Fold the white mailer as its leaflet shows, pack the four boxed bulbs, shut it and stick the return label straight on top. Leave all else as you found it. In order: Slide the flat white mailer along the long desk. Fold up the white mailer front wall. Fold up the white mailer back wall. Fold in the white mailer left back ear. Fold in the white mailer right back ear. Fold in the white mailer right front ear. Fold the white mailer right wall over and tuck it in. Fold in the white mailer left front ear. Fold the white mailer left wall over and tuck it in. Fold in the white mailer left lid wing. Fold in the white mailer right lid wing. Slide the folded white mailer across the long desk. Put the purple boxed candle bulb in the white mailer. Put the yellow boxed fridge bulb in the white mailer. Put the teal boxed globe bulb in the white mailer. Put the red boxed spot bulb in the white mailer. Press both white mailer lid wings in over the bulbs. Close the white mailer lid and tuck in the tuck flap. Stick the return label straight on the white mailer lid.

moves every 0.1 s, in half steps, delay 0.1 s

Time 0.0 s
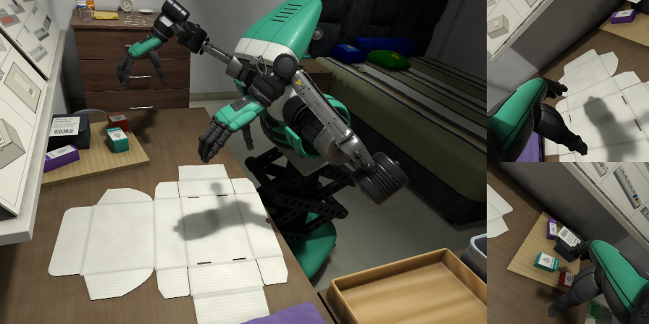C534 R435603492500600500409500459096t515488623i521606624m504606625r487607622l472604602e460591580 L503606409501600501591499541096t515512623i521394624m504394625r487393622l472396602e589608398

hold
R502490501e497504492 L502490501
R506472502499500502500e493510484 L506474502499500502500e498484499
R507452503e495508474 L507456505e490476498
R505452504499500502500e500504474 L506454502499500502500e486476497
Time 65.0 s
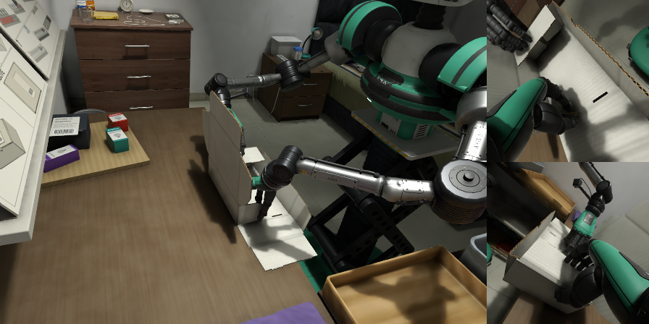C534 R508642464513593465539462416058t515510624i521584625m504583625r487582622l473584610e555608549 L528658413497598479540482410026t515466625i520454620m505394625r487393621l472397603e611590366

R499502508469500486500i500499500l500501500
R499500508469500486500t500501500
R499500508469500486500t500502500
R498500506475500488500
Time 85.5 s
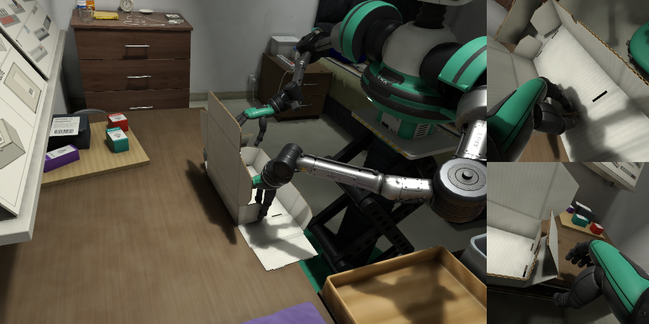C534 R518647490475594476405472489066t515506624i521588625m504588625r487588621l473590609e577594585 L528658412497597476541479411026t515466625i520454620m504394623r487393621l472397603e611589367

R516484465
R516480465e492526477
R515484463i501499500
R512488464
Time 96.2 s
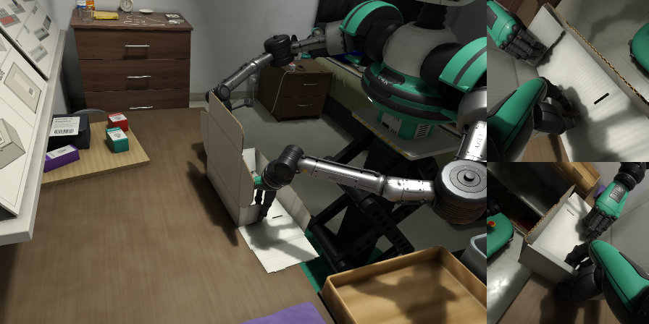C534 R506654464499600499543499410031t515525624i521571625m504572625r487570621l473568609e540586549 L528658412495597477541481411025t515466625i520454620m504399624r487393621l472397603e611590367

hold
Rr500499500
R496518509499500497500t500504499
R496514509494500493500i500494499
R497512507490502492500t500505499
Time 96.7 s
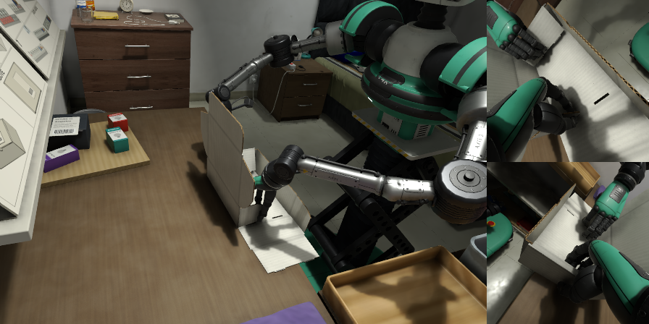C534 R506654464500600496544496410031t515526624i521572625m504573625r487571621l473568609e541587550 L528658412495597477541481411025t515466625i520454620m504399624r487393621l472397603e611590367

R498510506488502491500t500506499i500493499m500496500
R498508506488500493500t501508498i500493499
R499506504486500492500t501509498i500492499m500495499e505506504
R498504506486502492500t501510498
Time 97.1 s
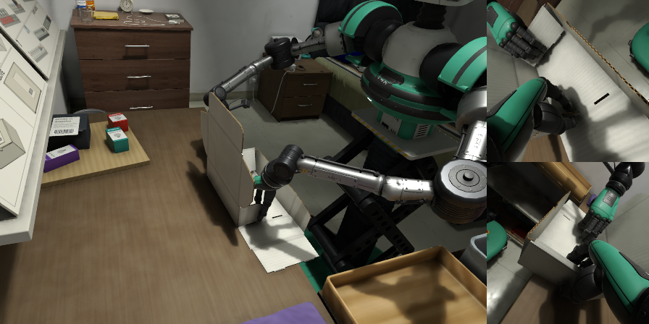C534 R506655464507599485543484411031t515526624i521572625m504572626r487571622l473568609e542589551 L528658412496597477541481411025t516466625i520454620m504399624r487393621l472397603e611590367

R496502505486502492500t501511498i500491499r500497499
R495502507484500491500
R497502507484500491500t501513497i499489498m500493498l500499500
R498504506t501514497i499488497m500493498
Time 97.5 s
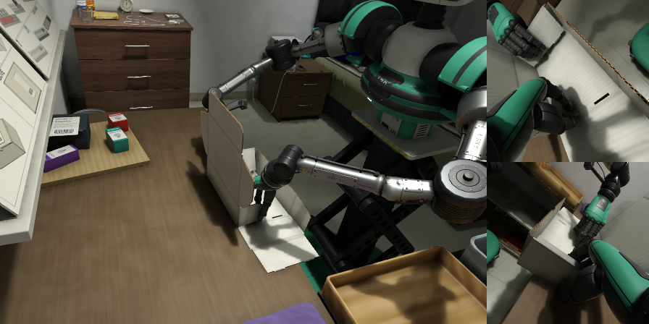C534 R506654465512596474542472414028t515528624i521571626m504571625r487570621l473568609e544591551 L528658412496597477541481411025t516466625i520454620m504399624r487393621l472397603e611590367

R497504503496502499500t502515496m500492498
Rt502516496i500487497r501497500
hold
R497502501t502517495i500487496m501492497l500498500
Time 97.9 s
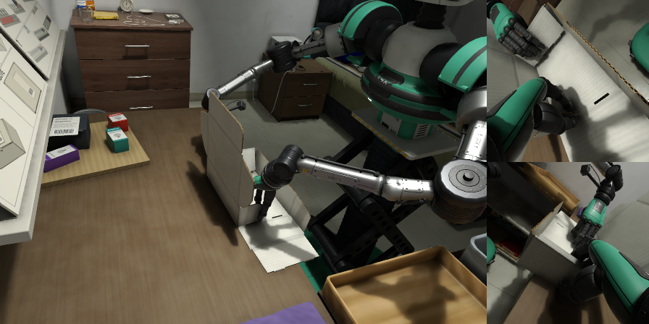C534 R506654465512596473541470414026t515529623i521570626m504570626r487570622l473568609e544592551 L528658412496597477541481411025t516466625i520454620m504399624r487393621l472397603e611590367

R499502502497500497500t502518495i499486496r500496499
R499502502495500496500t502519494m500491497r500495499
R499502502493500495500t503520494i499486496l500497500
R497502501493500497500t503521493i500485496
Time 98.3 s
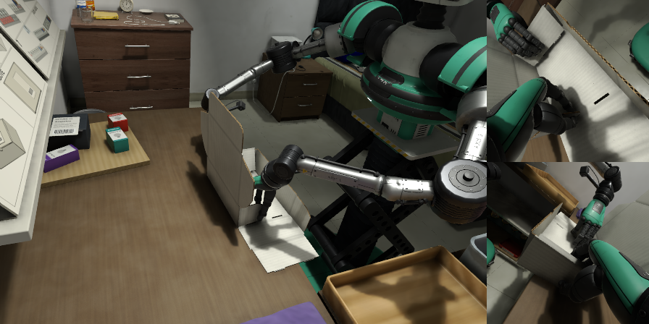C534 R506654465514595471541468415025t514529623i521569625m504570625r487569622l472568609e544592551 L528658412496597477541481411025t516466625i520454620m504399624r487393621l472397603e611590367

R497502503491502496500t503522493
R497502503491502494500t503523492i500484495m501491497r500495499l501496499
R499502504491502494500
R499500504491502496500t503524492i499483495r501494498
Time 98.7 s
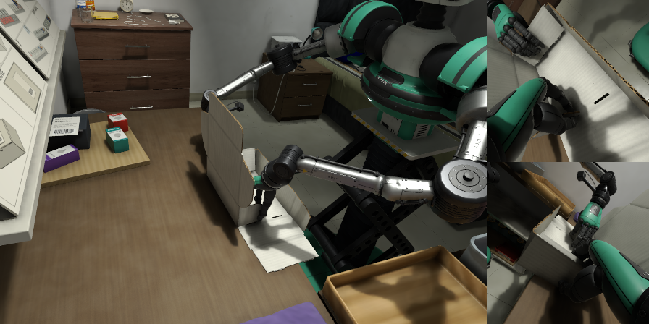C534 R506654465516593466540462417024t515529623i521569625m504569625r487569622l472568609e545594551 L528658412496597477541481411025t516466625i520454620m504399624r487393621l472397603e611590367

R496502505491502496500t503525491m500491497
R496502505491502494500t503526490i499483494m500490496
Rt503527490i499482494
R497500501496502499500
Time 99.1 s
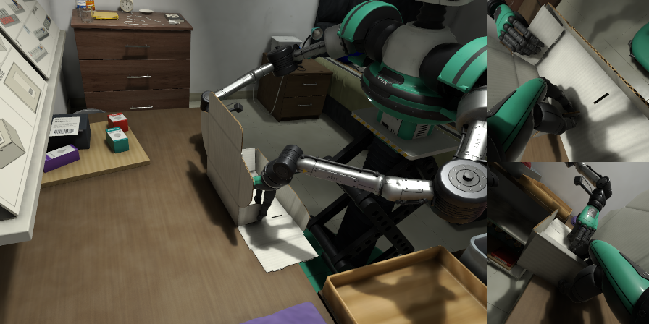C534 R506654466518591462539458418023t515530623i521569625m504569625r488569622l472568609e545595550 L528658412495597477541481411025t515466625i520454620m504398624r487393621l472397603e611590367

Rt504528489i499481494m500489496
hold
Rt503526490i500483494m500491496l501496499
R501498498504502500500t501511497i500493498m500496499r500498500l500498500
R506496496514502503500t500499500i500501500m500501500r500501500l500501500
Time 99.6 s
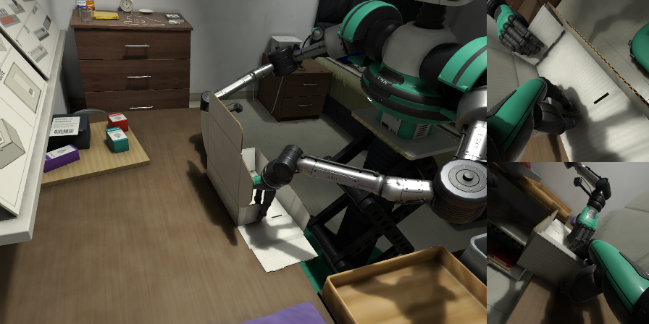C534 R506654466518592464539460417024t515530623i521569625m504569625r488569622l473568609e545594551 L528658412495597477541481411025t515466625i520454620m504398624r487393621l472397603e611590367

R513494499520508504500t500499500m500501500
R521494502523516501500t500499500i500502500m500502500r500502500l500503500
R526492504526522500500t501500500i500502500m500502500r500502500l500503500
R530492506526526500500t501497500i500504500m500504500r500504500l500505500e501464541
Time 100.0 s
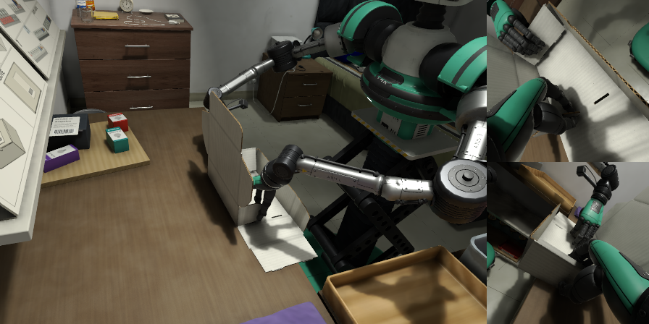C534 R509653466514596477533474409030t514526624i521571625m504571626r488571622l473570609e545590557 L528658413496597477541481411025t515466625i520454620m504398624r487393621l472397603e611590367

R538492509527530498500t501489500i500509500m501510499r500508500l500511500
R545494512529532497500t502483500i500511500m501512499r500514499l500514500
R548496515528528494500i500508500m500508500r500512499
R550496516525522493500t500494500m500503500r500508499
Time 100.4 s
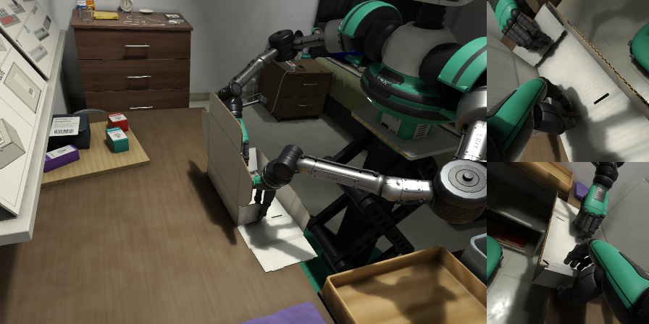C534 R519652469513599497509496401057t515511624i521582625m504583625r487587621l473585610e546582565 L528658412495597477541481411025t515466625i520454620m504397624r487393621l472397603e611590367

R548496515520520493500
R540498512516520493500m500499500
R528502500510524496500r500496501l500499500
R515504489507530499500r500495501
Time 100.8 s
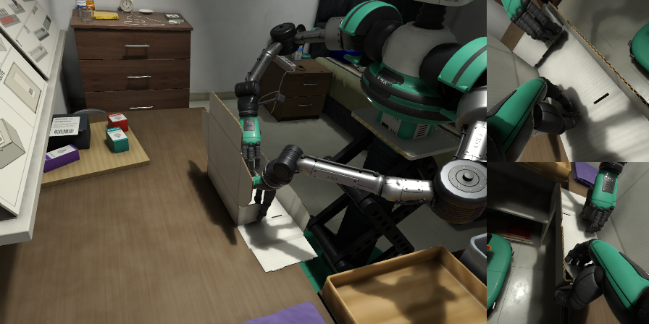C534 R528651472517598506493507400058t515510624i521583625m504583625r487589621l473587609e547579568 L528658412495597477541481411025t515466625i520454620m504397624r487393621l472397603e611590367

R502502484505532498500l500498500
R493500480501532498500r500497500l500498500
R486500481500522500500r500498500
R483500489500512500500l499499500
